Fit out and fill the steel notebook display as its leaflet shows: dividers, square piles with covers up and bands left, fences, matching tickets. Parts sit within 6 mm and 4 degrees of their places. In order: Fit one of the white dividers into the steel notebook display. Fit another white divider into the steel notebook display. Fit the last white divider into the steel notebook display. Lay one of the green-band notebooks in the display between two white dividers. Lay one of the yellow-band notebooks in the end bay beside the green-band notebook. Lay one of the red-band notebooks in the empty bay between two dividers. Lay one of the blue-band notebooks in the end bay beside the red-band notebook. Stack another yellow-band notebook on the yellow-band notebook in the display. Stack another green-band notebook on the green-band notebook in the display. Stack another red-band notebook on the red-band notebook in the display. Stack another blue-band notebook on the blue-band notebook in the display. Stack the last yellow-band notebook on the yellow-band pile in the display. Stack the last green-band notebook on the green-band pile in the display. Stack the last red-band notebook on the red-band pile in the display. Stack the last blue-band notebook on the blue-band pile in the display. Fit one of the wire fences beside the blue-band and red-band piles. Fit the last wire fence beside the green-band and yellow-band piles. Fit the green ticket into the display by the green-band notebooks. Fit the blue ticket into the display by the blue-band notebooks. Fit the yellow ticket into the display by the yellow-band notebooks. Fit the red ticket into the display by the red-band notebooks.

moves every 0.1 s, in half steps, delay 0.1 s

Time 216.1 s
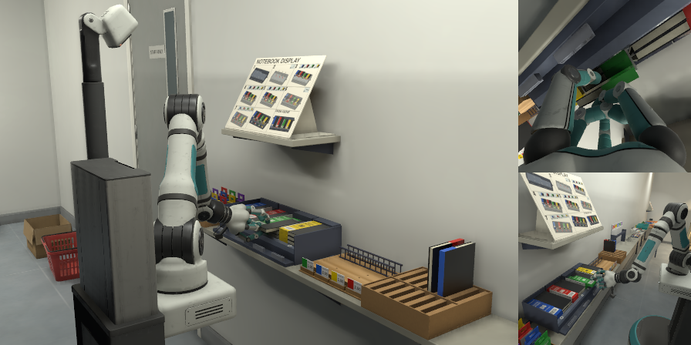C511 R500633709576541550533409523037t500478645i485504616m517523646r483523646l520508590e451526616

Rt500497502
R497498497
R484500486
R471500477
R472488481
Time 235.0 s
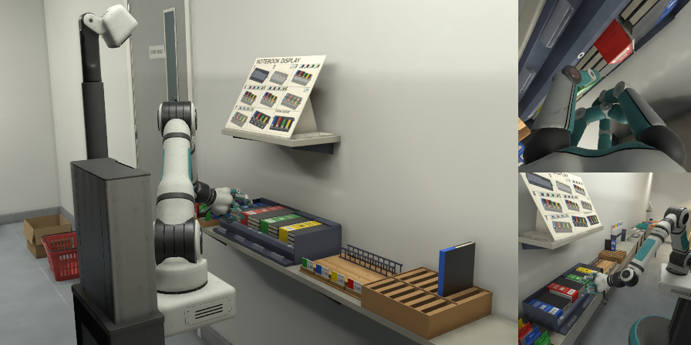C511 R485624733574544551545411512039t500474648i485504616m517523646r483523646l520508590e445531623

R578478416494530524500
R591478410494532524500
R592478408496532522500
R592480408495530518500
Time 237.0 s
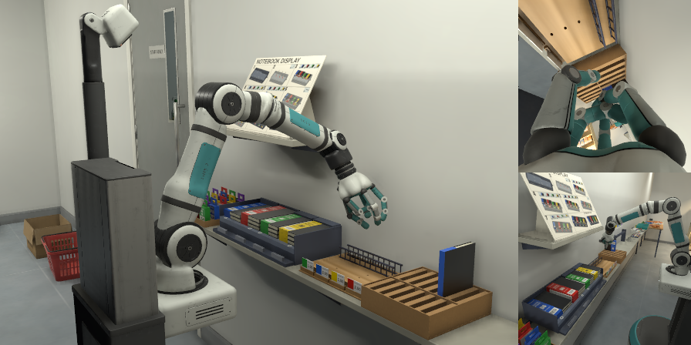C511 R581607632545587479568451445039t500475647i485504616m517523646r483523646l520508590e476518587

R592486406502524508500
R591486404504522507500
R591486404505522505500
R591486404505520503500
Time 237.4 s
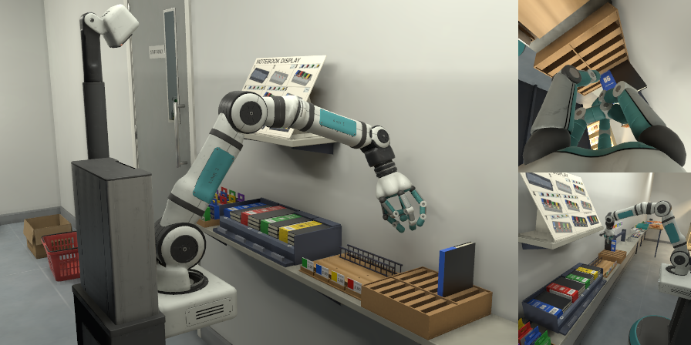C511 R604604609533590473559458431039t500475647i485504616m517523646r483523646l520508590e490523586

R588486407507518502500
R579488418508516500500
R566490432505512496500
R537494461501508498500
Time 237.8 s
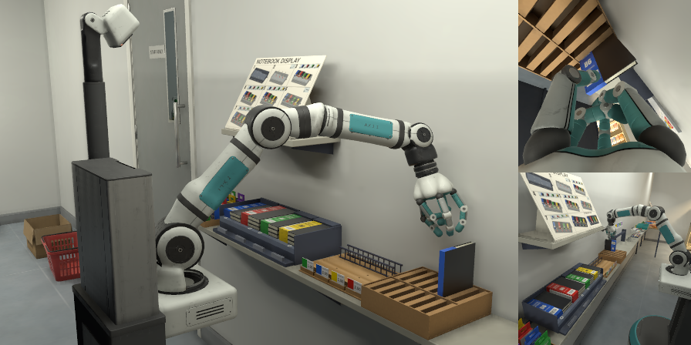C511 R622602590528592474550463421039t500475647i485504616m517523646r483523646l520508590e505532581

hold
R498498499499500498500
R496498499
hold
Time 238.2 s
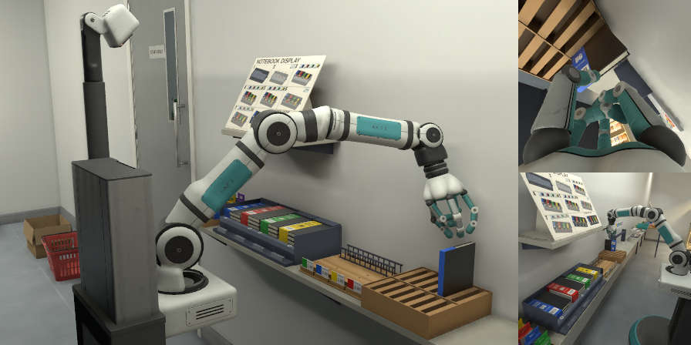C511 R625601586528592474547463420039t500475647i485504616m517523646r483523646l520508590e508535580

hold
hold
R498498501
R497498503
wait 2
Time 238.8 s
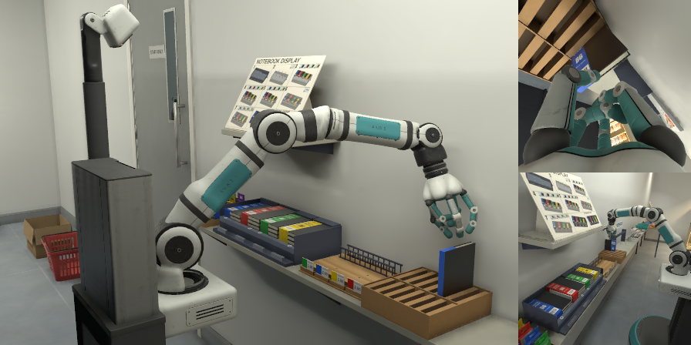C511 R625601587528592474547463420039t500475647i485504616m517523646r483523646l520508590e508535580

hold
R500514500
R500530500500498500500
R500534500
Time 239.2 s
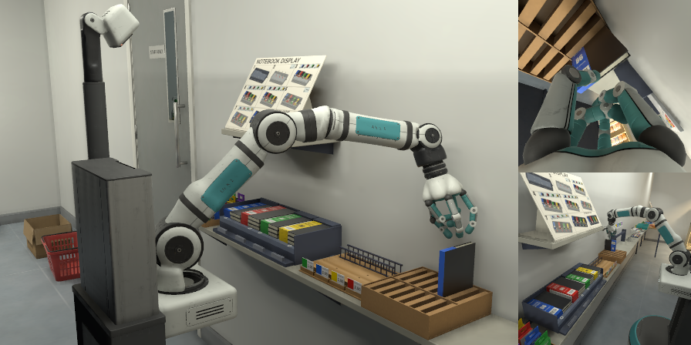C511 R625602587529592474547463420039t500475647i485504616m517523646r483523646l520508590e508535580

R498528499
R498526499
R498526499
R499526498
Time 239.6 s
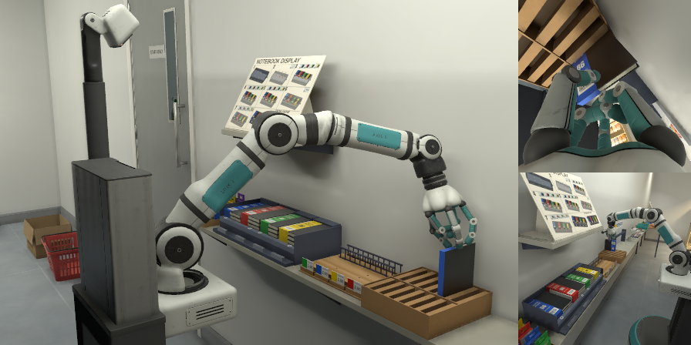C511 R625610587529592474548463421039t500475647i485504616m517523646r483523646l520508590e509536581

R499524498
R498514499
hold
hold
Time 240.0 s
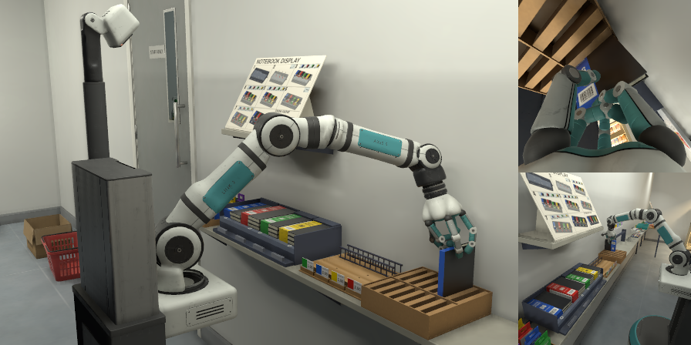C511 R625615587529592474548463421039t500475647i485504616m517523646r483523646l520508590e510536581

hold
Rt500510500m496494501r504494501
Rt500516496r505493499
Rt500519493m492489494r508489494
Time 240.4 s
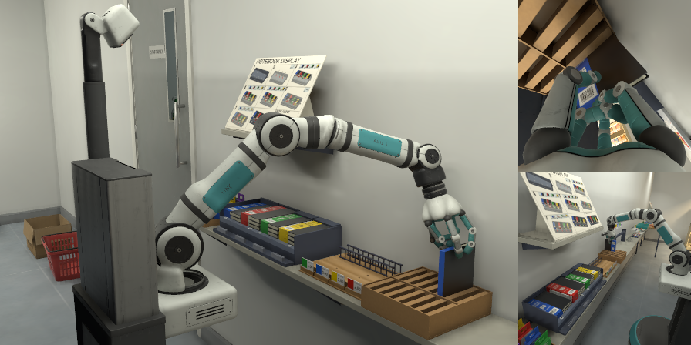C511 R625615587529592474548463421033t500480647i485504616m516521647r485521647l520508590e510536581

Rt500521490m491488493r509488493
Rt500519489m491488492r508488492
Rt500518489i497503494m492488492r508488492
Rt500517489i497502495r507486492
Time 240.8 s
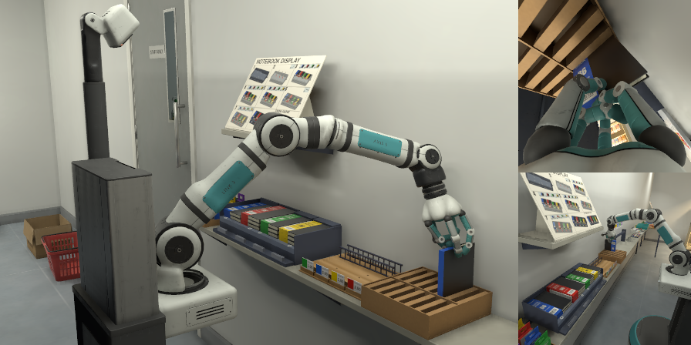C511 R625615587528592474548463421018t500491645i485504616m511518646r489518645l520508590e510536581

Ri498502496
Rm493487492
Rt500517488i498501497r507487492
R499496498499500498500
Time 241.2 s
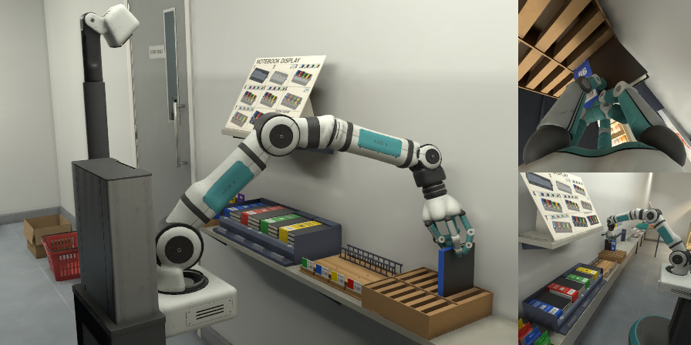C511 R625615587528592474548463421018t500491645i485504616m511518645r489518645l520508590e510536581

hold
R498492501
R498468501
R498440499
R498424499
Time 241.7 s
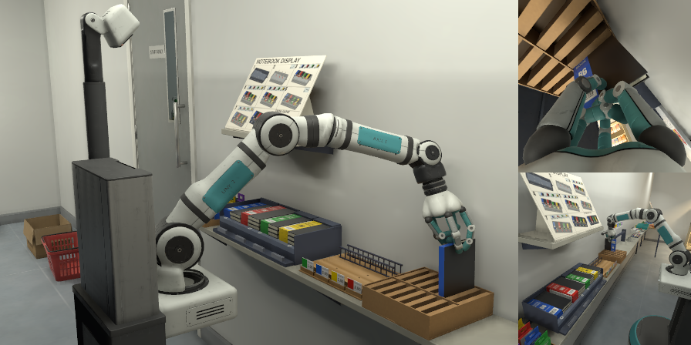C511 R625611587529592474548463421018t500491645i485504616m511518645r489518645l520508590e510536581

R498422499
R496430501494492500500
R489442505487480499500
R472464518474464503500
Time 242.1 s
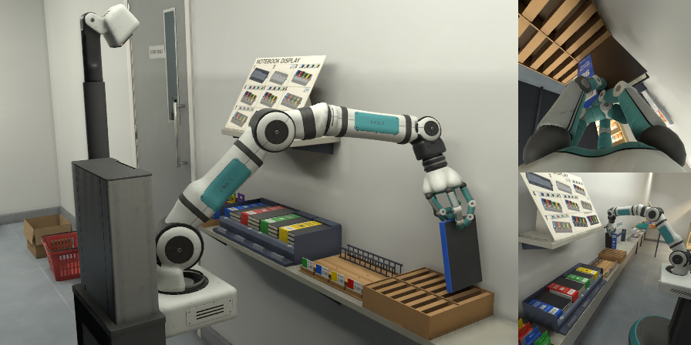C511 R625597587530592473550461422017t500491645i485504616m511517645r489517645l520508590e507534580

R453482534462448505500
R434492554457436508500
R415494568453432511500
R405496577454432513500
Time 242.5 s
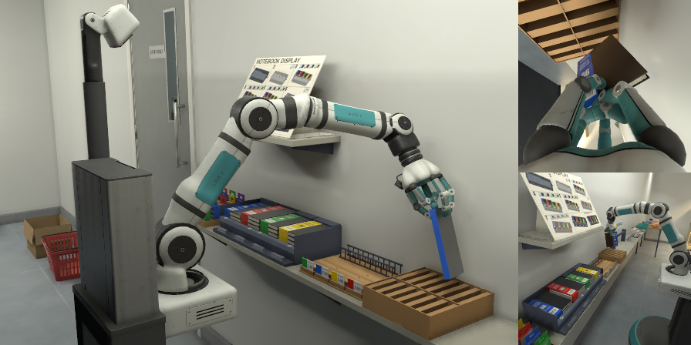C511 R616592594538585464575448458017t500491645i485504616m511517645r489517645l520507590e497526583

R402496581456436512500
R403498583460440511500
R405502583461442511500
R404502581461444509500
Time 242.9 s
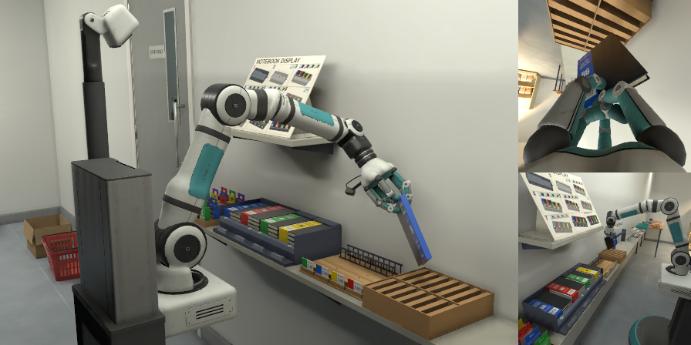C511 R593592615553574459585453524017t500491645i485504616m511517645r489517645l520507590e480519586

R407502582463444508500
R407504582463446508500
R407504582463448508500
R409502584462448506500
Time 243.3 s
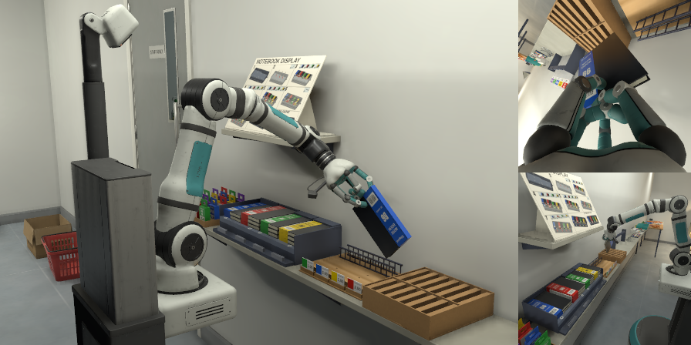C511 R572593634565566463567472569017t500491645i485503616m511517644r489517645l520507590e468515586

R412500585464448504500
R414500586462452505500
R415498588462454505500
R418498592461454503500
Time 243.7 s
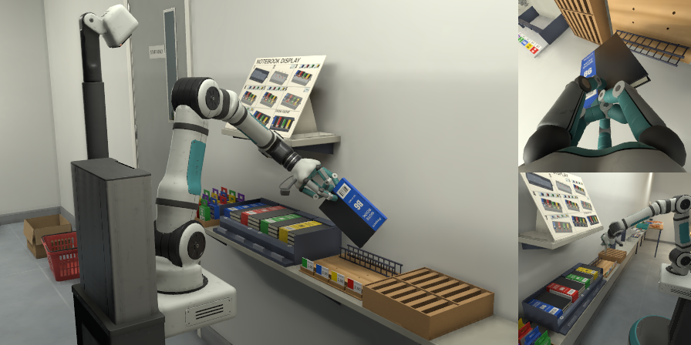C511 R553593654576559472535498594017t500491645i485503616m510517644r489517645l520507590e462515588

R418496592461454503500
R420494591463458502500
R422494593463460500500
R423496594463460500500i498504496
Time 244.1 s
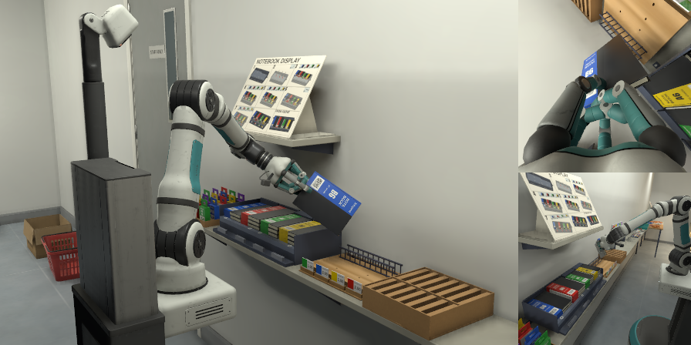C511 R535592675582554483502527596016t500491645i484503616m510517644r489517645l520507590e458516595

R423496594463460500500i496506493
R423496596465460500500i495508490
R425496596464462498500i496506493
R426498598464462498500i498503496
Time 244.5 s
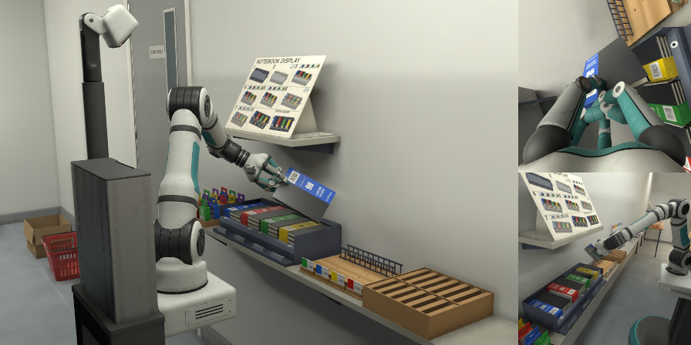C511 R520592695585551492478551583016t500491645i484504615m510517644r489517645l520508590e455521606

R428502597464460498500i498500498
R430502597464458498500
R430502599466458497500
R431504601465458495500
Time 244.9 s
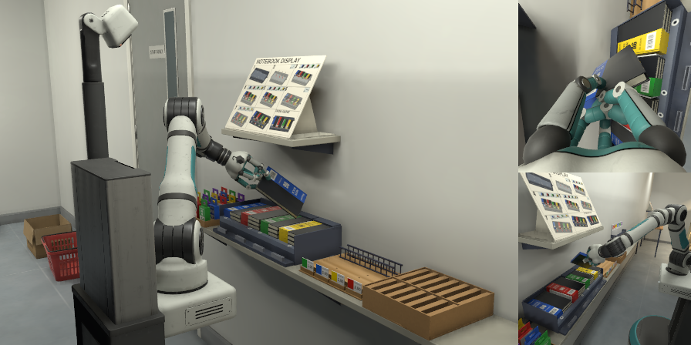C511 R502593721587550505455573551015t500490646i484505616m509515643r490516644l520508590e450528619

R433506600465458495500
R434506599467456493500
R434506599469454492500
R433508600470454490500
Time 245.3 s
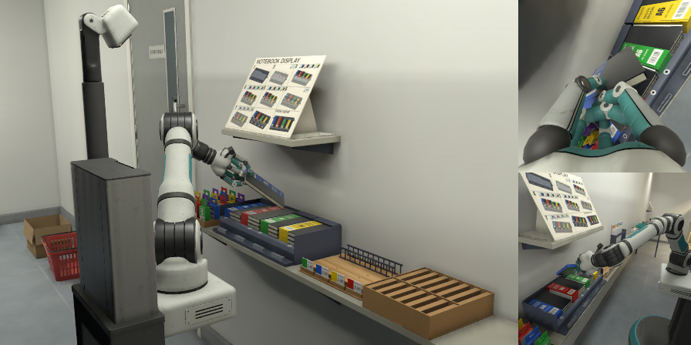C511 R487595744585550519448584514015t500490646i484504616m509515643r490516644l520508590e444539631

R434508598470454490500
R439508586474456489500
R452504567481462491500
R473498537490478494500
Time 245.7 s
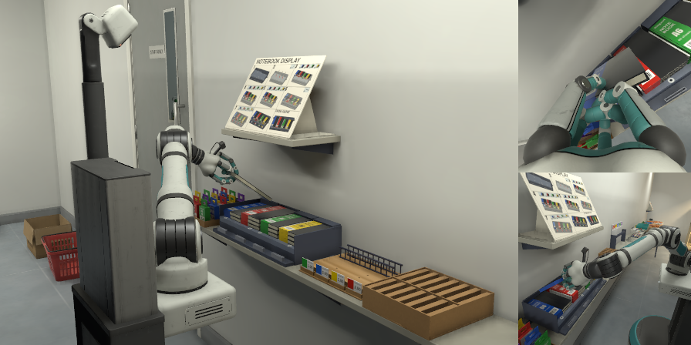C511 R474597763580550533454587481015t500490646i484504616m509515643r490516644l520508590e439553641

R493496510
hold
hold
R501496498502498499500
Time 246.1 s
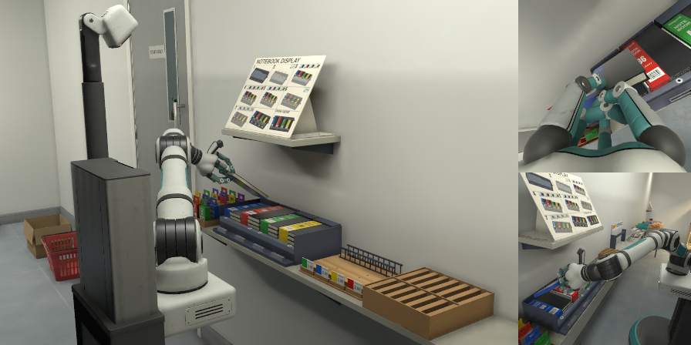C511 R471598768578550538458586473015t500490646i484504616m508515643r490515644l520508590e438557643

hold
R501494496501500498500
hold
hold
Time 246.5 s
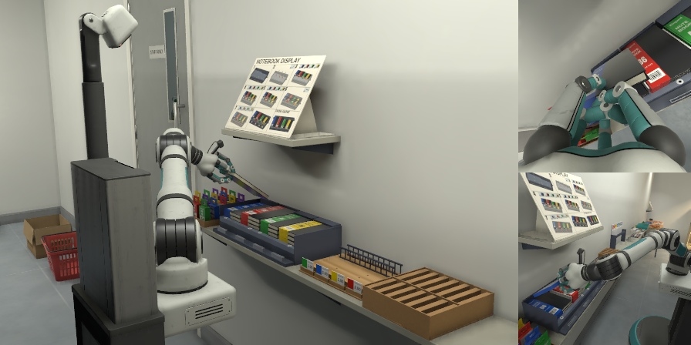C511 R471597768578549539458587473015t500490646i484504616m508515643r490515644l520508590e438556643

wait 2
R496516493509492495500
R493536490516484491500
R492544486516482489500
R492546488514486492500
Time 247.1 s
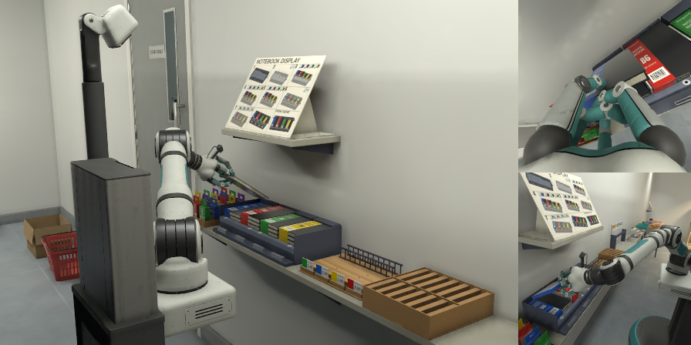C511 R470602768577544546463590476015t500490646i484504616m508516643r490516644l520508590e438551640

R493546491509492495500
R494542493
R489542491
R484546486
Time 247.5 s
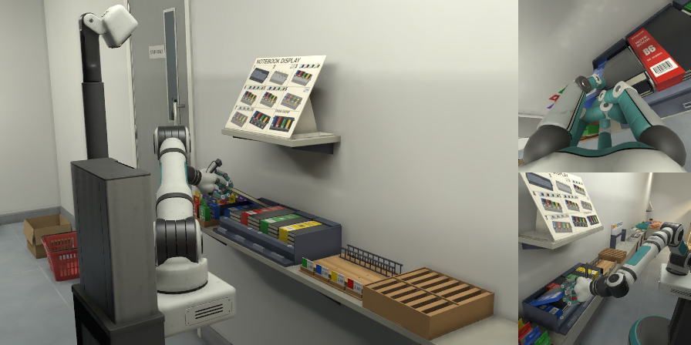C511 R469612767575538554468592479015t500490646i484504616m508516643r490515644l520508590e437549639

R481550485
R484550486
R489546489
R492542492
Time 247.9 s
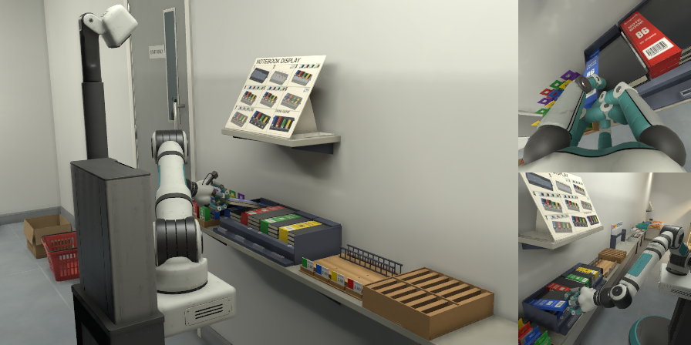C511 R465623764575538554468593480015t500491645i484506615m509516644r490516644l520508589e435553641

R495534495499498502500
R496528495t500515490m495486492r506486492
R498514494t500514491
Rt500513492m495484491r506484491
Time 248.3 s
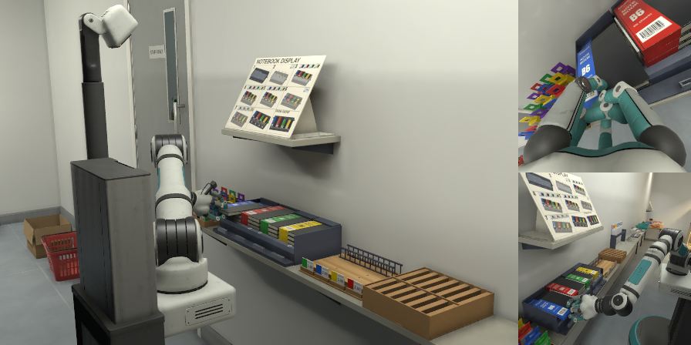C511 R464631763575538555468593479017t500493643i485504616m509519645r490520646l520508590e434556642

hold
Rt500512492
Rt500500497m503503498r497503499
Rt500487502m506504499r494504499
Rm508503499r493503499
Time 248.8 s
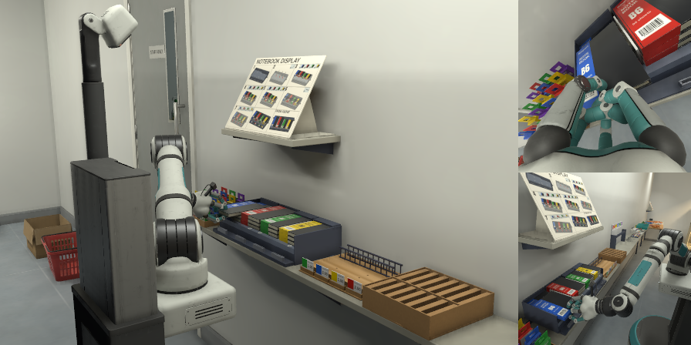C511 R464632763575538555468593479018t500493643i485504616m509520645r490520646l520508590e434556642

Rt500488502m509505500r492505500
R501496498t500488501m504503501r497502501
Rt500492500m501501502
Rt500499498m499499502r501499501
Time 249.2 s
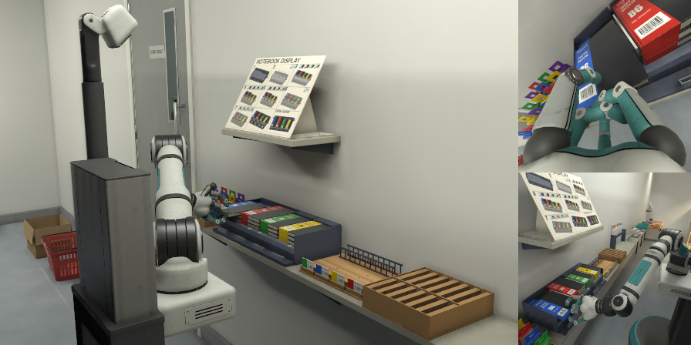C511 R464632763574539555468592479039t500478646i485504616m518524644r482524645l520508590e434556642

Rt500501500r501499501
Rm499499501r501499501
Rt500500502
hold
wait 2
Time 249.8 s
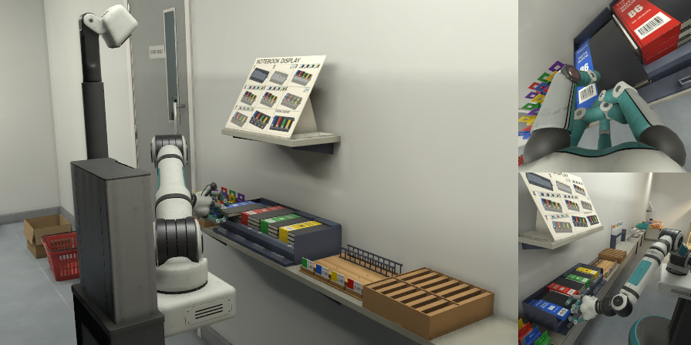C511 R464632763574539555468592479039t500476647i485504616m517523647r483523647l520508590e434556642

hold
hold
hold
R501496496
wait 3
R488502487
R475506478
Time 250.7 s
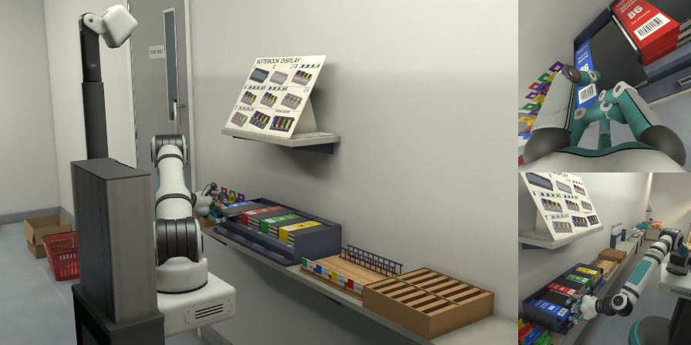C511 R464632763574539555468592479039t500476647i485504616m517523647r483523647l520508590e435555642

R467500478502498499500
R466492483499496498500
R474476495498492499500
R482466511498490499500
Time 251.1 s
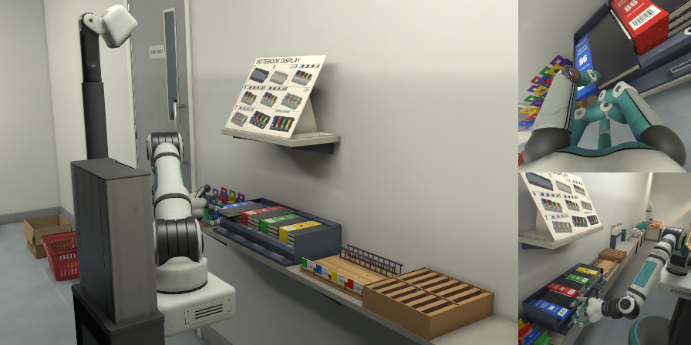C511 R458632759574538556469592478039t500476647i485504616m517523647r483523647l520508590e432553640

R501472518498492499500
R517484522500494500500
R527490523
R533494522
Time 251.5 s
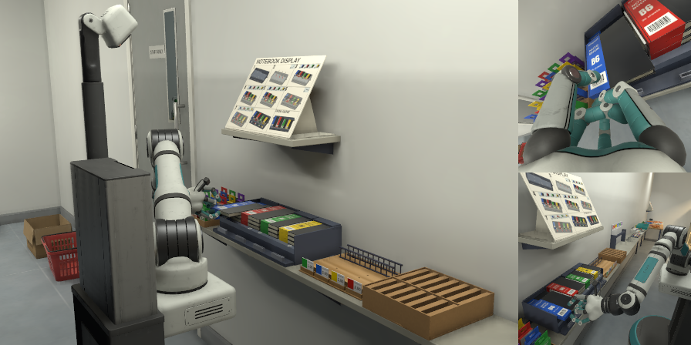C511 R457627763570539560470592475039t500476647i485504616m517524647r483523647l520508590e433552639

R537498521m500499500
R535498521m500498499
R530498517
R520498511m501498499
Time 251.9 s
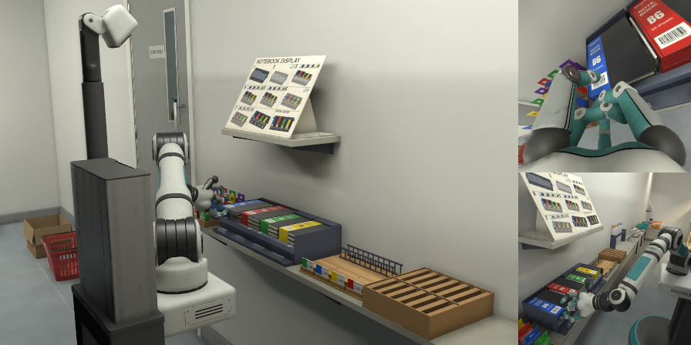C511 R464627769570539560470592475038t500476647i485504616m516523647r483523647l520508590e436554642

R510496506m501499500
Rm502500501
Rm502501502
Rm502501503
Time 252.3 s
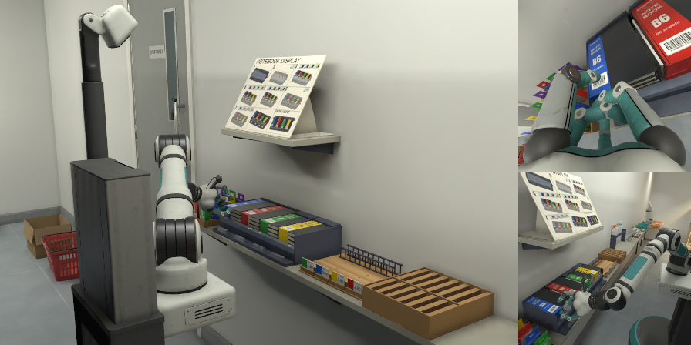C511 R467627770570539560470592475038t500476647i485504616m517523646r483523647l520508590e437556643

R501496496
R484488486
R463478471
R440466457m499500499
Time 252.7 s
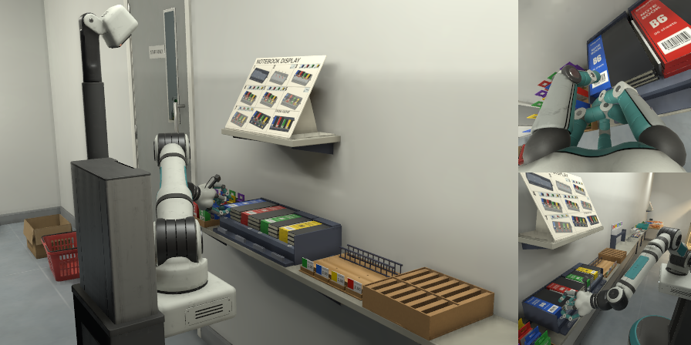C511 R464625769570539560470592475039t500476647i485504616m518524649r483523647l520508590e437554642

R428458450
R433458452m499499498
R447466461
R471480479m500500499
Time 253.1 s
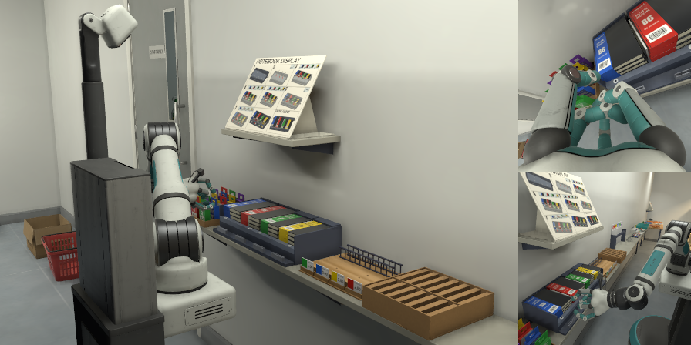C511 R450617759570538560471592476038t500476647i485504616m517523647r483523647l520508590e431546635

R492492492
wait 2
R499498498t500499500i499501497
Rt500490503i506499508m505507503r495507503l495497518
Rt500469507i552484536m516523506r483523506l453484557
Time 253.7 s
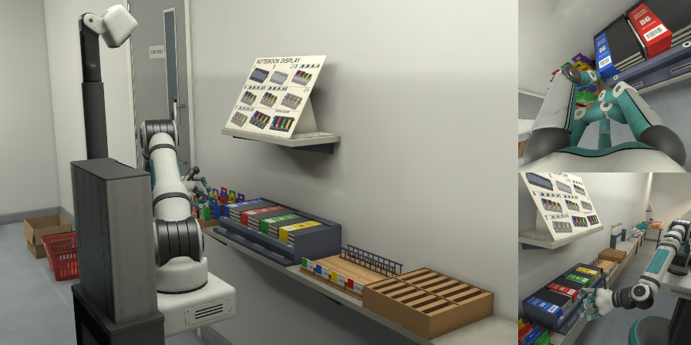C511 R448616757570538560471592475039t500476647i485504616m517523646r483523647l520508590e430544633

Rt500450503i592471532m525536503r474535503l396465555
Rt500449497i616463500m527538498r473538498l377459525
Rt500465494m523531494r478531494l407469493
Rt500480495
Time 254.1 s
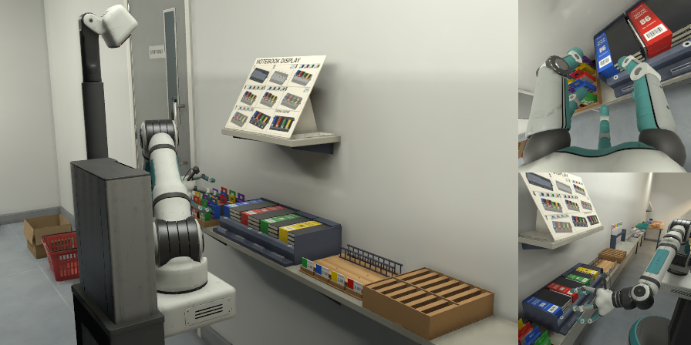C511 R447616757570538560471592475121t500429652i564479654m539554651r461554652l439480653e430544633

Rt500490497m507509497l485496490
Ri507498494m502503499l493498494
Rt500501500m499500500r499500500l493498493
R501494498t500512500m497496500r502497500
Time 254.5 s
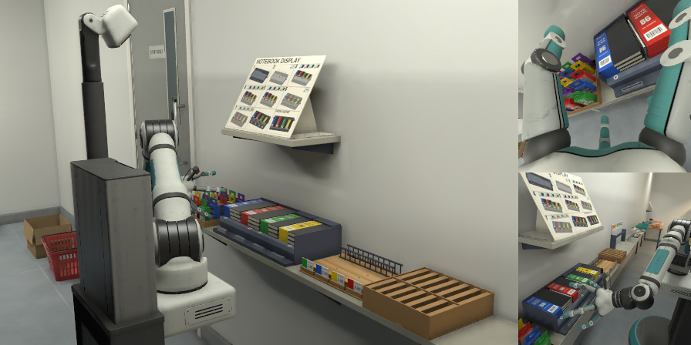C511 R447616757570538560471592475158t500409646i611464631m553573647r448572647l393465635e430544633

R501490498t500514500m495494500r504494500
R499490498t500512500m495492500r506492500
R499494498t500508500m494492500r506491500
Rt500506500m494491500r506491500
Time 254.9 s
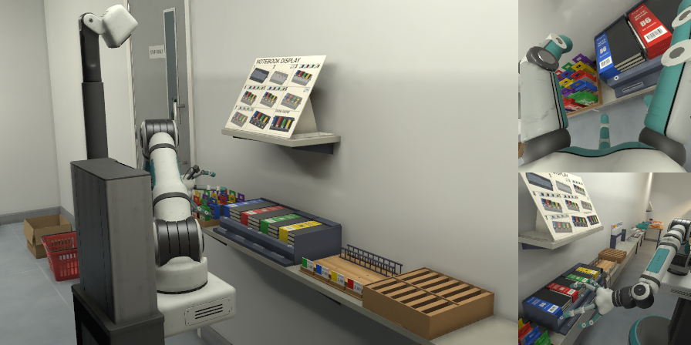C511 R447615758570538560470592475145t500422647i613463629m548566647r452567647l388464629e430544633

Rt500505500m494491500r507491500
Rt500504500m494491500r507491500
Rt500505500m493491500r507491500 B501499500
Rt500506500m493491500r507491500 B505491500
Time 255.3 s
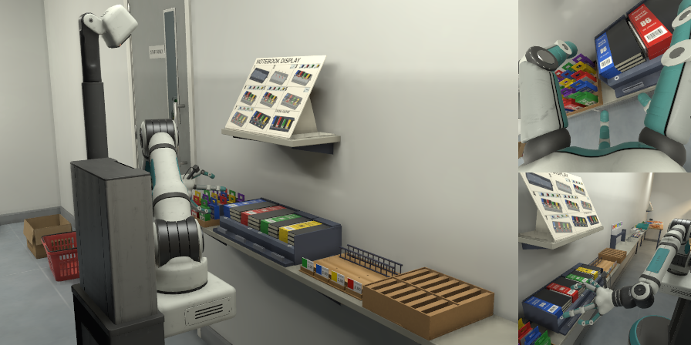C511 R447615758570538560471592475123t500429647i613463629m541556647r459556647l388464629e430544633

Rt500507500m493491500r507491500 B511478500
R507496494500500500500t500508500m493491500r507491500 B517464500
Rt500508500m493490500r507490500 B522455500
Rt500508500m493490500r507490500 B524453501
